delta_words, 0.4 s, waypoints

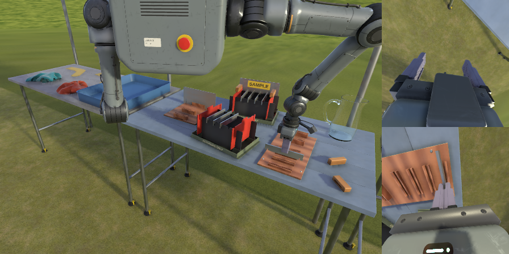R 418 585 871, 1 100 0, -56 1 -83, 4. L -413 550 1188, 0 100 0, 98 0 -17, 94. Base. Camera 1592, 0 48 88, 100 0 0

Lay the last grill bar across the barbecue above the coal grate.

R left 12 up 84 away 16 ccw 3 close 4 L right 0 B500500500
